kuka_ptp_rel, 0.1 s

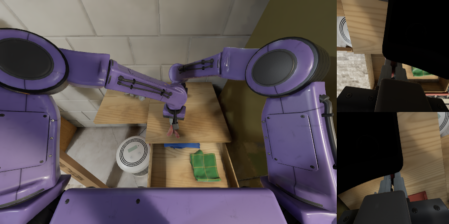R joints 131 -5 28 82 -2 -65 -118, 530 -47 1023, -5 1 -100, 18 98 0, 9. L joints 131 2 51 103 -35 -61 80, 422 -28 1025, 5 -1 -100, -18 -98 0, 11. Torso joints 824. Base. Head 0 54. Camera 123 0 1530, 58 0 -81, 0 -100 0

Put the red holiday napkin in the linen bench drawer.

R: PTP_REL {A1 1.35, A2 0.25, A3 -0.56, A4 2.10, A5 0.64, A6 1.63, A7 2.36}
R: GRIP(5.1)
L: PTP_REL {A1 -0.26, A2 1.73, A3 0.40, A4 1.54, A5 -1.47, A6 -0.18, A7 -2.67}
L: GRIP(5.8)
